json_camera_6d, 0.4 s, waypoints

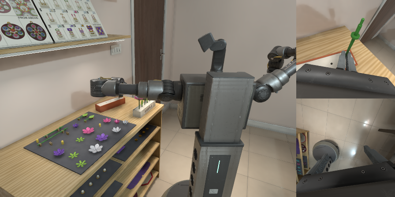R 878 -53 1382, -1 92 38, 100 1 1, 110. L -242 -32 1562, -25 23 94, 95 -10 28, 5. Base. Camera 654, 1 -92 -38
{"right": {"position": [0.878, -0.053, 1.382], "rotation": [-0.005, -0.383, 0.924, 1.000, 0.010, 0.010], "gripper": 0.110}, "left": {"position": [-0.242, -0.032, 1.562], "rotation": [-0.164, -0.967, 0.194, 0.954, -0.105, 0.281], "gripper": 0.005}, "base": [0.000, 0.000, 0.000]}

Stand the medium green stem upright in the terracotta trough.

{"right": {"position": [0.878, -0.053, 1.382], "rotation": [-0.005, -0.383, 0.924, 1.000, 0.010, 0.009], "gripper": 0.110}, "left": {"position": [-0.243, -0.031, 1.563], "rotation": [-0.164, -0.967, 0.197, 0.954, -0.105, 0.281], "gripper": 0.022}, "base": [0.000, 0.000, 0.000]}
